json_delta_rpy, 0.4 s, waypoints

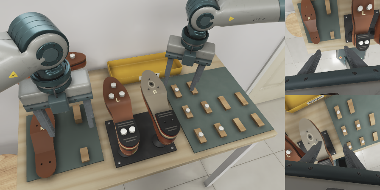R 525 42 215, 1 0 -100, -35 -94 0, 77. L 368 373 257, 0 -1 -100, 18 -98 1, 83. Base. Camera 77 268 736, 61 -14 -78, -14 -99 7

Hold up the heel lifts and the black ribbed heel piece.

{"right": {"position": {"x": -110.6, "y": 53.8, "z": -12.1}, "rotation": {"roll": 0.3, "pitch": 0.5, "yaw": 30.6}}, "left": {"position": {"x": -0.1, "y": 0.0, "z": 0.1}}, "base": {"forward": 0.1, "left": 0.0, "turn_left": 0.0}}
